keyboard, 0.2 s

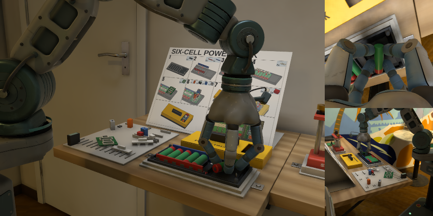R 150 258 569, -1 100 1, -22 1 -97, 26, tips 0 -22 156, 23 0 157, 0 23 157, -23 0 157. Base. Camera 1095, 0 24 97, 100 -2 0

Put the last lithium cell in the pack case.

> a9 r9 w6 i3 q6 j2 x15
